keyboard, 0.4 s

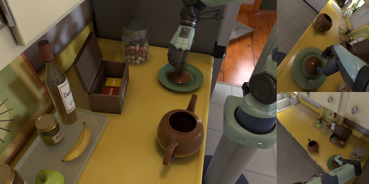R 173 528 717, -1 100 0, -41 0 -91, 40, tips 15 19 125, 21 75 126, 4 75 125, -12 75 122, -28 77 109. Camera 1527, 0 69 72, 100 1 0

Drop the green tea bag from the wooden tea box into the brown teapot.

> z12 thumb 0 -18 1 index -3 20 1 middle 1 -24 -21 ring 1 -21 -13 little 3 -15 -3
